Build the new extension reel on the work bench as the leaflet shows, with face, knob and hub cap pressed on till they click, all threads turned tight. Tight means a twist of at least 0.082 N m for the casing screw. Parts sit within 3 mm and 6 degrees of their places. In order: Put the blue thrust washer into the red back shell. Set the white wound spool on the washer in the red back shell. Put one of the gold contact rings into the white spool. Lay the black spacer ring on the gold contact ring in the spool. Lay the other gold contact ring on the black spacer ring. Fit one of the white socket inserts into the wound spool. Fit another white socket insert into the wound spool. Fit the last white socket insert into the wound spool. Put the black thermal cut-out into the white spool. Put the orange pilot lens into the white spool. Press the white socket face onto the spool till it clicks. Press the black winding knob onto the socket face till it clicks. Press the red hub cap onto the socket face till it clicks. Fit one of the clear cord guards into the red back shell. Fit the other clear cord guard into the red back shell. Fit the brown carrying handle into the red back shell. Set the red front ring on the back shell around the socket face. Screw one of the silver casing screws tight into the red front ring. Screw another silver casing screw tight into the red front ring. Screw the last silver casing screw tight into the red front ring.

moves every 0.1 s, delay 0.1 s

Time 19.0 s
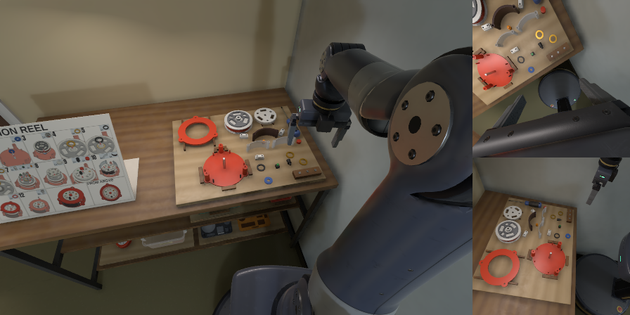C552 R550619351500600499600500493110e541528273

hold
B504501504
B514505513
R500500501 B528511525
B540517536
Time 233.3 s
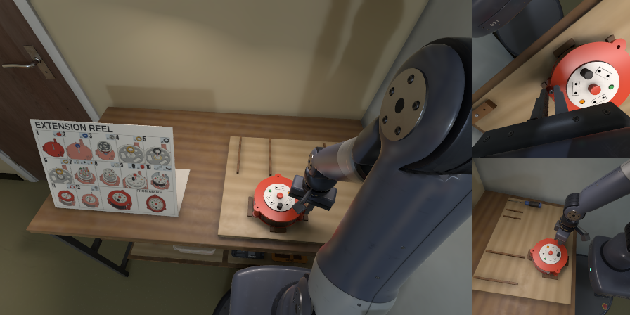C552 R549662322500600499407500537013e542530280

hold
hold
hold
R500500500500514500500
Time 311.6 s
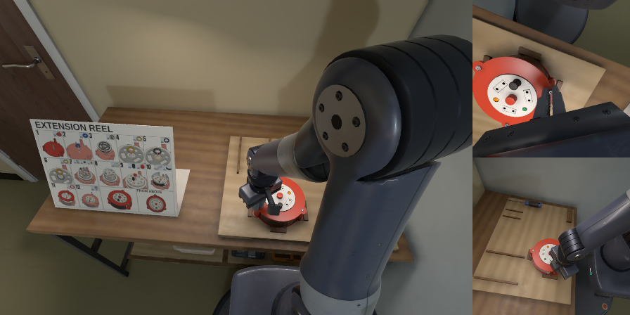C552 R515662325501600500415501447007e529531282

R501499500500500500506
hold
hold
R501500500500486500500
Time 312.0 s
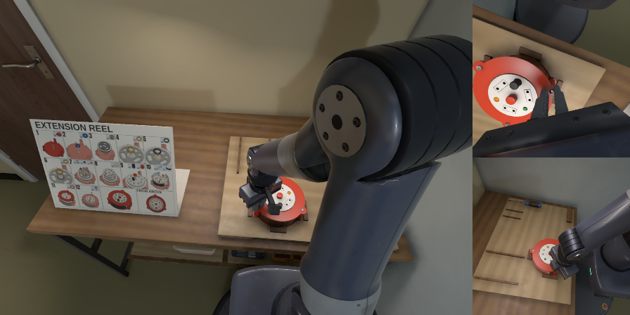C552 R515661325501600500415501447013e529531282

R501500500500463500500
R501500500501447500500
R500499499501441500500
R500499499500440500500
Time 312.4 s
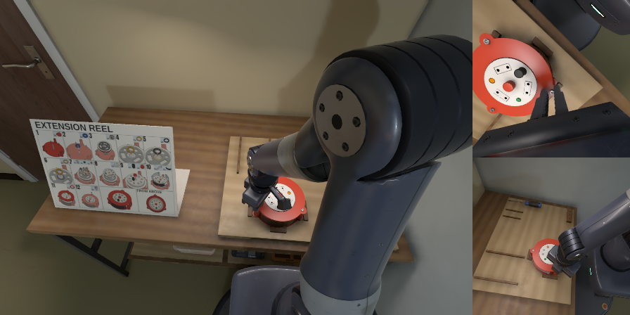C552 R515662325501600500449501414013e529531282

R501500500500441500500
R501500500500441500500
R500500499501440500500
R500499500501440500500
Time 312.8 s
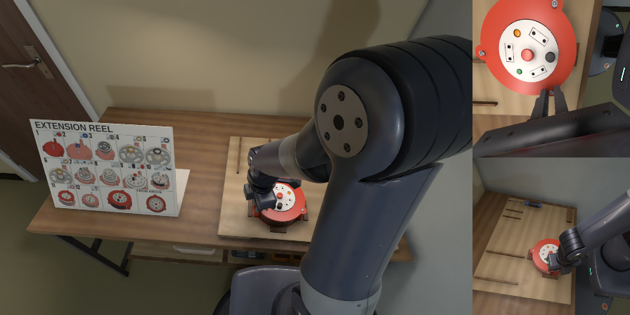C552 R515662325500600500535500406013e529531282

R501499500500440500500
R501500500500441499500
R500500500501441500500
R500500499500441500500
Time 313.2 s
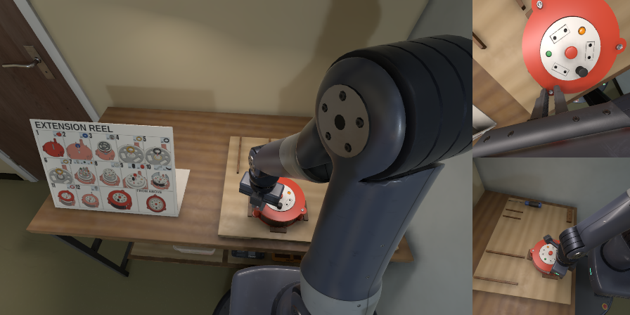C552 R515661325499600500595501470013e529531282

R501499499500441500500
R501499500501441500500
R501500500501441500500
R501500499500440499500
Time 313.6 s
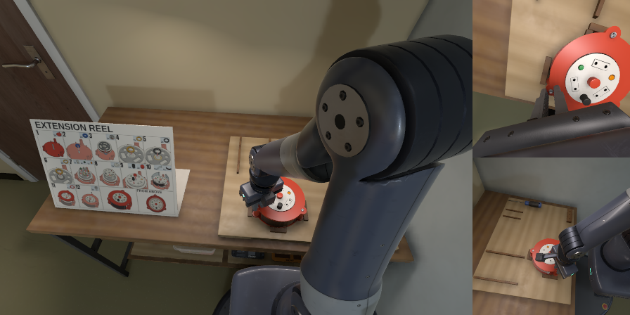C552 R515661325499600500583501555013e530531282

R500500499500440499500
R500500499500441500500
R501500500501441500500
R501499500501440500500
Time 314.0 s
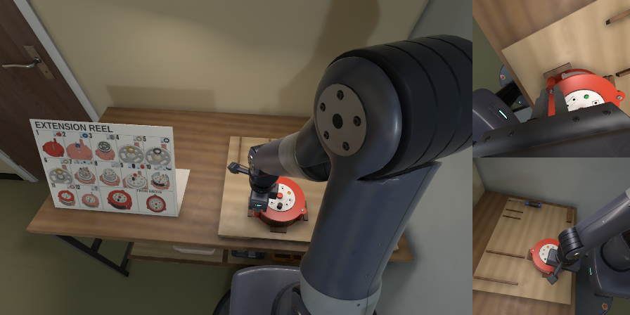C552 R515662325499600499509501600013e529531282

R501499499500441500500
R501500500500441500500
R501500500501441500500
R501499500501441500500
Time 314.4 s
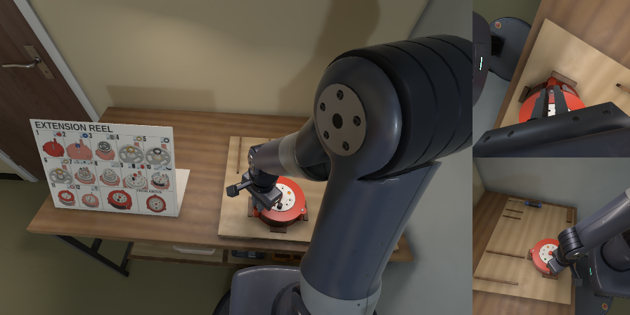C552 R515662325500600499427501569013e529531282

R501499499500440500500
R500500500500455500500
R500500500501478500500
R500500500501494500486
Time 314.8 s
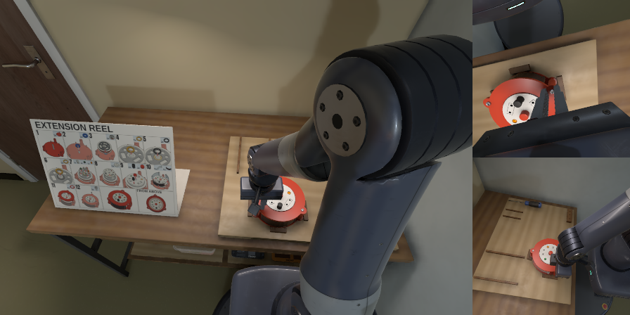C552 R515661325501600499400500495013e529531282

hold
hold
hold
R501500499500514500500
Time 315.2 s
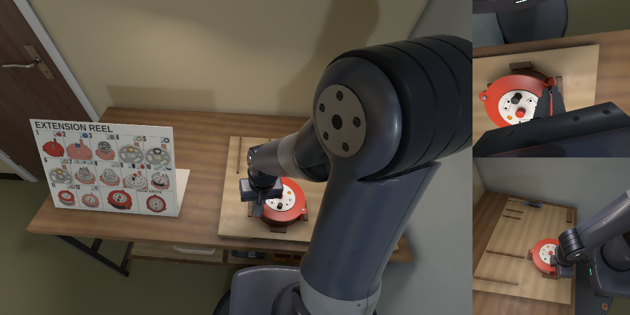C552 R515661325501600500401501489007e529531282

R501500499499537500500
R501500499499553500500
R501500499499559500500
R501500499500560500500
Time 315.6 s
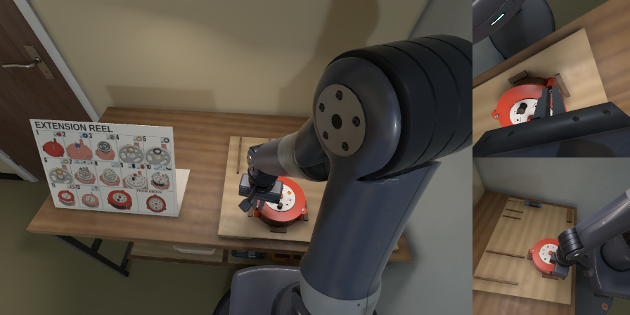C552 R515662325500600499407501536007e529531282

R501500499500559500500
R501500499499559500500
R501500499499559501500
R501500499500560501500
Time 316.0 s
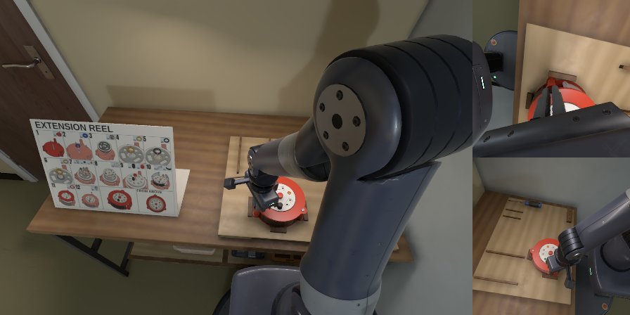C552 R515662325500600499470501595007e529531282

R501500499500559500500
R501500500499559500500
R501500500499559500500
R501500500499559501500
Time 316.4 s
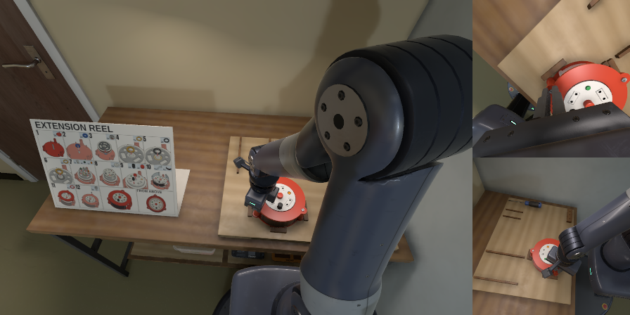C552 R515662325499600500556501583007e529531282

R501500500500559501500
R501500500500560500500
R501500500500560500500
R501500500500560500500
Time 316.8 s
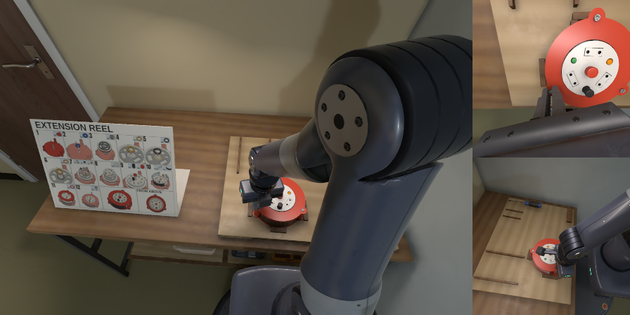C552 R515662325499600500600501509007e529531282

R501500500500559501500
R501500500500559501500
R501500500499560501500
R501500500499559500500
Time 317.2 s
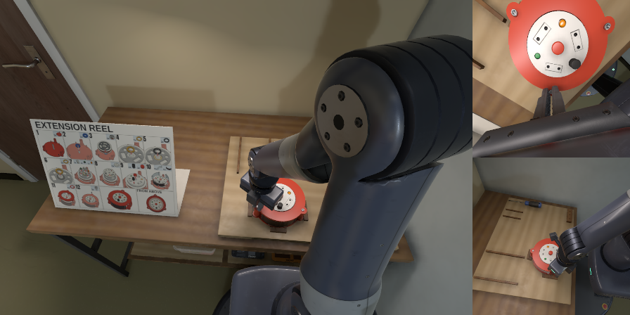C552 R515662325500600501569501427007e529531282

R501500500500559500500
R501500500500560500500
R501500500500559500500
R501500500500559500500
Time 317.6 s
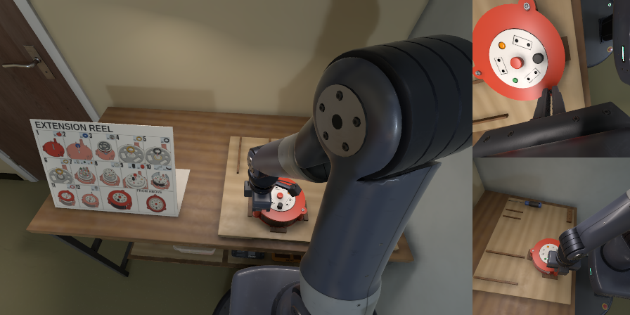C552 R515662325500600500486500401007e529531282

R501500500500560500500
R501500500500546500500
R501500500500522500500
hold
